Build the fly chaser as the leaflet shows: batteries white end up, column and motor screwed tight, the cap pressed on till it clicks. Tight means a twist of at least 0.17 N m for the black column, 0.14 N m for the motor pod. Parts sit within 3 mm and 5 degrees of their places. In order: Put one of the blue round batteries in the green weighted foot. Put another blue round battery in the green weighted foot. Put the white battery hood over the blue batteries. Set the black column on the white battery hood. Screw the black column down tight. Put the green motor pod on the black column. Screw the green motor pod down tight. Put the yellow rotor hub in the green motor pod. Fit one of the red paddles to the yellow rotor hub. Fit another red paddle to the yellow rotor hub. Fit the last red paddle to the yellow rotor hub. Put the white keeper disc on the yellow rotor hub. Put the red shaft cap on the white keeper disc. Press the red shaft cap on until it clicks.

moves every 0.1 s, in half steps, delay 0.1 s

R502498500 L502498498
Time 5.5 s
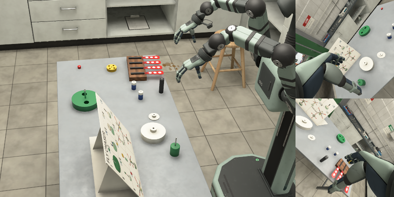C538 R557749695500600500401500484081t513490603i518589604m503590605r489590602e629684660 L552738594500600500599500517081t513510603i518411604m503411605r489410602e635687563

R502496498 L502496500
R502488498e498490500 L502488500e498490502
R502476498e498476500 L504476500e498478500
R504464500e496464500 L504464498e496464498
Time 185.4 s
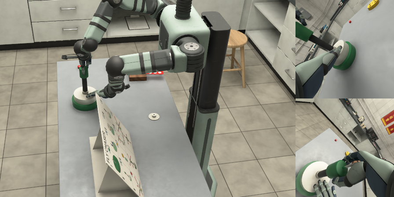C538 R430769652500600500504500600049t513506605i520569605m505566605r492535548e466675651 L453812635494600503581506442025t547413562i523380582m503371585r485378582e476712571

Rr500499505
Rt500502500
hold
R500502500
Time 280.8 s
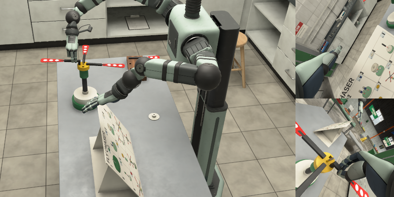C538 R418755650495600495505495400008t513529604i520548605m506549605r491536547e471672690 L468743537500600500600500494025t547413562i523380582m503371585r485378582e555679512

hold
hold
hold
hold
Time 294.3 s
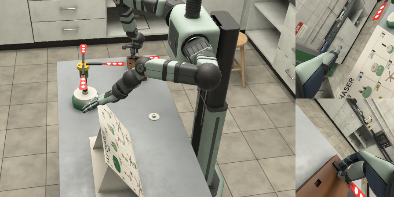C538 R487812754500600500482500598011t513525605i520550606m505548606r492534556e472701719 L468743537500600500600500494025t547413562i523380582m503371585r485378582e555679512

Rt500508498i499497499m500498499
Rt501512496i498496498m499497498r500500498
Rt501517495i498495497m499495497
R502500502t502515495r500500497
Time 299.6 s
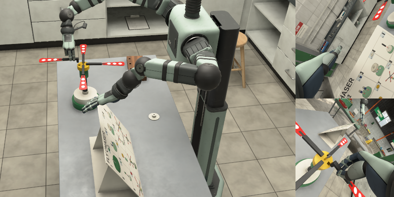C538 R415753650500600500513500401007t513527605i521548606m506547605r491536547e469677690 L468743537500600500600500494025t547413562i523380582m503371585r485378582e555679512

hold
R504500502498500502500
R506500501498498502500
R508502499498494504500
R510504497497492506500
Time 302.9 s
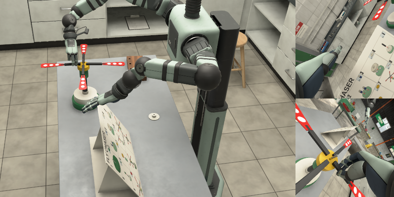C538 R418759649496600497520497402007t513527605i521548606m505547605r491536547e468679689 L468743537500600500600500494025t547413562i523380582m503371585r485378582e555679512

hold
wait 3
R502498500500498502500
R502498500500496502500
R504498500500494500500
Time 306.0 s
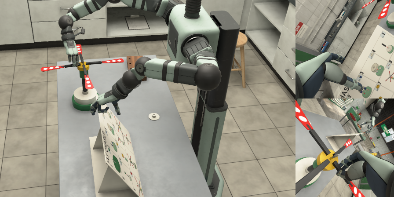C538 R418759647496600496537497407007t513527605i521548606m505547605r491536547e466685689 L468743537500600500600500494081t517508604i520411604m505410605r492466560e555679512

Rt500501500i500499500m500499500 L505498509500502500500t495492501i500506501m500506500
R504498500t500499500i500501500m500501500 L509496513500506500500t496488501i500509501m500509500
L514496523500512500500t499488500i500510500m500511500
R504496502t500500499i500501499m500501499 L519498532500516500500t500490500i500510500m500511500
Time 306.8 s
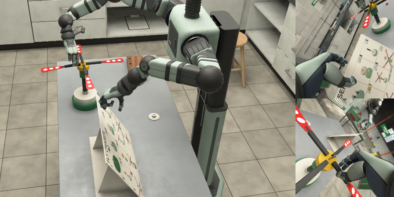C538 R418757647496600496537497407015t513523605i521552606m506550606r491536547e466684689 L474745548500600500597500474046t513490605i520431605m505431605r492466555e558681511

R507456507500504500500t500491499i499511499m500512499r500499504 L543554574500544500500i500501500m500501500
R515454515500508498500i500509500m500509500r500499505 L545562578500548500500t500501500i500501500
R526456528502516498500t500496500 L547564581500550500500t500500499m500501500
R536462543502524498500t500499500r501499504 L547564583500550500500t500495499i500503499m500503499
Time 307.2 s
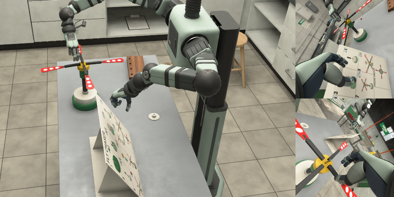C538 R420749649497600496533498406036t512514604i520564605m506563605r491534552e469678691 L483757564500600500583500444042t513488605i520433605m505433605r492466555e556684511

R547468557502532496500 L547564581500548500500t500499500i500501500m500501500
R552476571503538494500 L549566583500550500500i500501500
R545482582503542494500 L547564581502550500500
R534486589502546496500 L545562580502548500500
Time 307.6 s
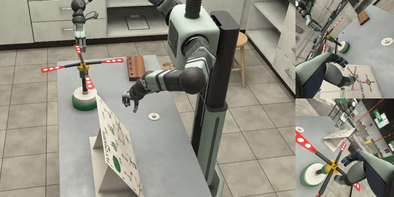C538 R429743662499600499509499400038t512514604i520565605m506564605r492533555e478660693 L492771580500600499558499419040t513486604i520434605m505434605r492466555e544684513

R519492596502546498500 L543564580500548500500e403530531
R507496603502548498500 L547566583500550500500e398540541
R494498608500548498500 L547564583502548500500
R490500610500548500500 L545564580500548500500
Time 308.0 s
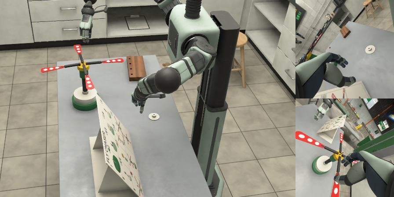C538 R432741682500600500475500403038t512514604i520565605m506564605r492533555e486652700 L501784597500600500526500403040t513487605i520434605m505434605r492466555e523690520

R490502608500548500500 L545564580500548500500
R491506602500548500500 L547562579500548500500
R487516593502548500500 L545560576502546500500
R484528583502548500500 L542556570502544500500
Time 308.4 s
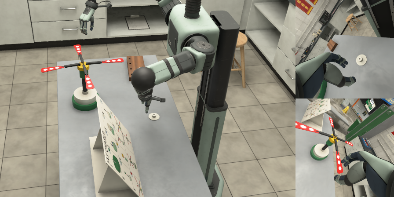C538 R429743704500600499443499418038t512514604i520565605m506564605r492533555e490652711 L510798614500600499491499400040t513487605i520434605m505434605r492466555e503701535

R483540573502548500500 L535548557500536500500
R482550563500548500500 L528536543500528500500
R479562552500548500500 L520524528500518500500
R478574542502548500500 L513514515500510500500
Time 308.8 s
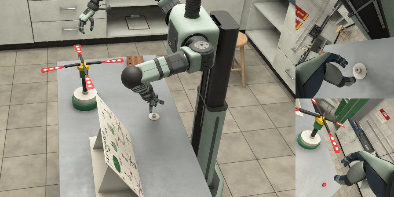C538 R424752720500600499418500443038t512514604i520565605m506564605r492533555e489656717 L517807625500600500467500405040t513487605i520434605m505434605r492466555e493711552

R477586532502548500500
R474594524502548500500
R474600522502548500500
R474600522502548502500
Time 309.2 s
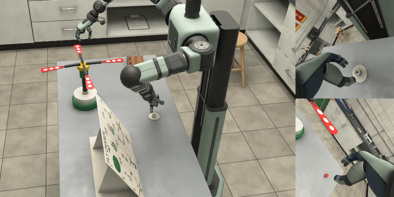C538 R419771727501600500403501474038t512514604i520565605m506564605r492533555e482667719 L518808627500600500465500406040t513487605i520434605m505434605r492466555e492712555

R474602524500550502500
R474600522500548502500
R474596520502546500500
R476588518502544500500
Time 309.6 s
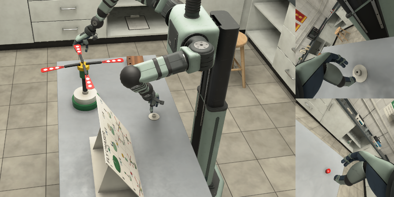C538 R412792732500600499400500509038t512514604i520565605m506564605r492533555e474684718 L518808627500600499465500406040t513487605i520434605m505434605r492466555e492712555

R481572514500536500500
R487556511500528502500
R491534505502518502500
R496520502502510500500
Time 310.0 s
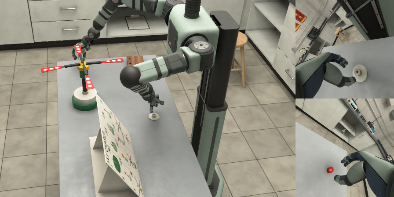C538 R408807735500600499405500532038t512514604i520565605m506564605r492533555e470699715 L518808627500600500465500406040t513487605i520434605m505434605r492466555e492712555

R500506500500504500500
hold
R502496498
hold
hold
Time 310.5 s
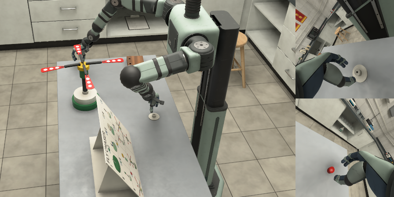C538 R408809735500600500406500535038t512514604i520565605m506564605r492533555e470703715 L518808627500600500465500406040t513487605i520434605m505434605r492466555e492712555

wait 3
R502496496 L502500496
L502502496
hold
hold
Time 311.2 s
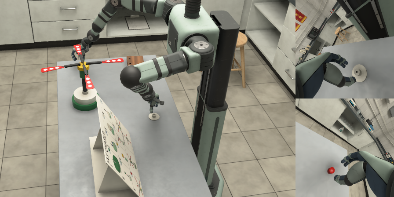C538 R408809735500600500406500535038t512514604i520565605m506564605r492533555e469703714 L518809626500600500465500406040t513487605i520434605m505434605r492466555e492712555

R502498498
hold
L504502498
L504508498
L506518497e505518494
L508528497
L510530499
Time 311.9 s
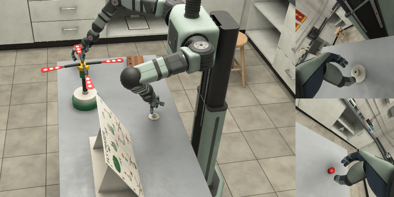C538 R407809735500600500406500535038t512514604i520565605m506564605r492533555e469703714 L518811626500600500465500406040t513487605i520434605m505434605r492466555e492714555

L508528499
L506524499
L504520498
L502518500
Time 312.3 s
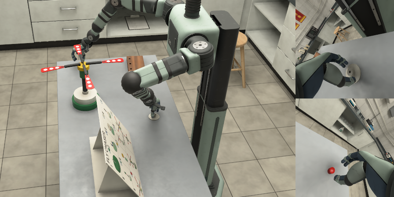C538 R407809735500600500406500535038t512514604i520565605m506564605r492533555e469703714 L519817626500600499465500406040t513487605i520434605m505434605r492466555e493720556

L500514498
L502510498
L502508498
hold
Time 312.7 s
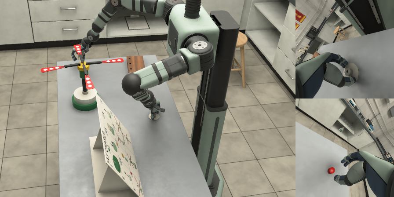C538 R407809735500600500406500535038t512514604i520565605m506564605r492533555e469703714 L519819626500600500465500406040t513487605i520434605m505434605r492466555e494722556

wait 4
L502504496
L502500496
Lt500499500
L502500496m500499501
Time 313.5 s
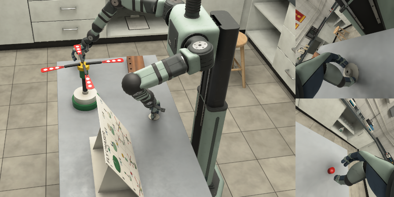C538 R407809735500600500406500535038t512514604i520565605m506564605r492533555e469703714 L519819626500600499465500406040t513487605i520434605m505435605r492466555e493722556

hold
hold
L502500498t500498500i500502500m500502500
Lt500495500i500505500m500505500
Lm500506500
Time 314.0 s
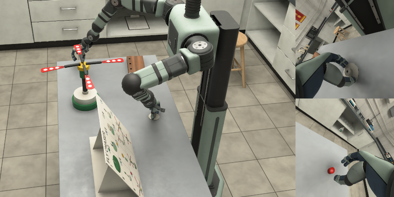C538 R407809735500600500406500535038t512514604i520565605m506564605r492533555e469703714 L520819626500600500465500406040t513487605i520435605m505434606r492466555e494722556

Lt500495500i500505500m500506500
Lt500496500i500505500m500505500
Lt500496500i500505500m500505500
Lt500501500i500505500m500505500
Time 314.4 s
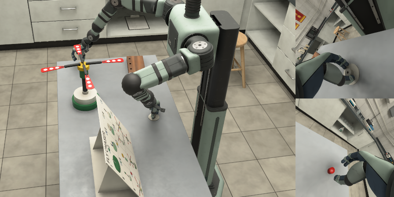C538 R407809735500600500406500535038t512514604i520565605m506564605r492533555e469703714 L520819626500600500465500406029t513482605i520441605m505441605r492466555e494722556

Li500505500m500505500
Li500505500m500506500
Li500505500m500506500
Li500505500m500506500
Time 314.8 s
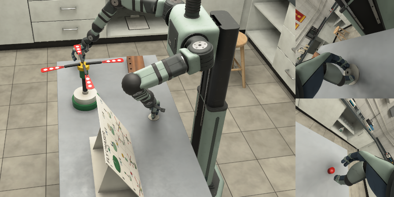C538 R407809735500600500406500535038t512514604i520565605m506564605r492533555e469703714 L520819626500600500465500406024t513483605i520447605m505447606r492466555e493722556

Li500505500m500506500
Li500505500m500506500
Li500505500m500506500
Li500506500m500501500
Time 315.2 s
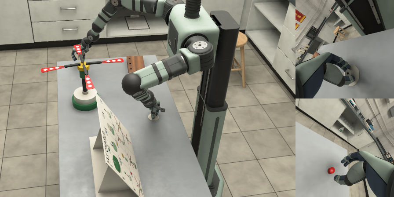C538 R408809735500600500406500535038t512514604i520565605m506564605r492533555e469703714 L520819626500600500465500406019t513484605i520452606m505453606r492466555e493722556

Lt500492499i500501499m500502499
Lt500487498i499502498m500503498r500500499
Lt501484497i499503498m499505497r500500497
Li499504498m499506497
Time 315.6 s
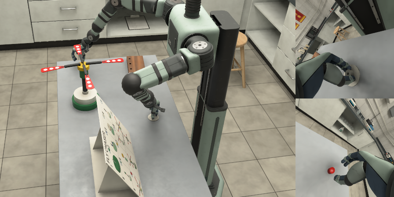C538 R407809735500600500406500535038t512514604i520565605m506564605r492533555e469703714 L519819626500600500465500406016t513483605i520456605m505454606r492466555e493721556

L502496500t500485497i499505498m499508497
L502492500t500488498m500508497r500500498
L502484500t499491498i499503499m500507497r500500498
L502478498r500500498
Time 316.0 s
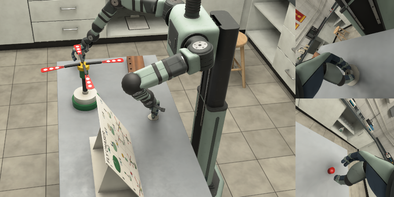C538 R407809735500600500406500535038t512514604i520565605m506564605r492533555e469703714 L519818626500600500465500406014t513481605i520456605m505453606r492466552e493721556

L498468500t499490498r500500498
L490460501500496502500r500500498
L477450506502490500500e499464484
L467442509502486500500e499456484
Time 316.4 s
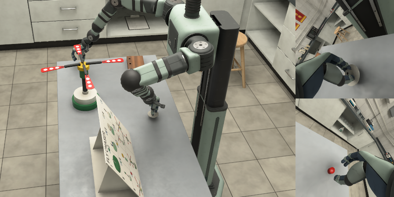C538 R407809735500600500406500535038t512514604i520565605m506564605r492533555e469703714 L518812626500600499466499406014t512482605i519456605m505453606r492466550e492716555

L453432512500482500500r500499499e499448490
L440424515500476500500
L432420516500474500500
L430418518500472500500
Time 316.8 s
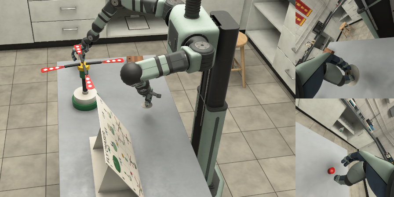C538 R407809735500600500406500535038t512514604i520565605m506564605r492533555e469703714 L509799629500600500479500402014t512482605i519456605m505453606r492466548e492705552

L430418518500472500500i500502499r500499499
L430418518500472500500
L428418519500472500500
L428422519500472500500
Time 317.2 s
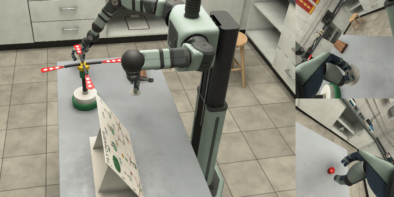C538 R407809735500600500406500535038t512514604i520565605m506564605r492533555e469703714 L493782633500600500499500400014t512482605i520456605m505453606r492465547e494691552

L426424519500472500500e507456511
L422428519500472502500t500489498m500508496e505464514
L420434521500472502500r500499500e500470520
L418438521500472500500
